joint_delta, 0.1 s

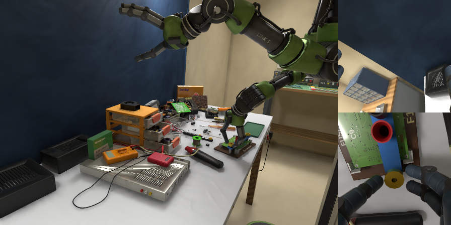R joints -53 -1 70 -43 -63 -88, 343 22 64, -1 -1 -100, -94 34 1, 28, tips 0 -23 145, 12 22 147, -12 22 146. L joints 35 -6 124 32 -75 7, 561 444 495, 93 35 -9, 12 -54 -83, 126, tips 0 75 145, 12 -74 147, -12 -74 147. Torso joints 833. Base. Camera 170 945 475, 45 -84 -30, -87 -49 3

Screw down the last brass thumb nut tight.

R543447549576747155496t500503499i500498500m500499500 B500500500
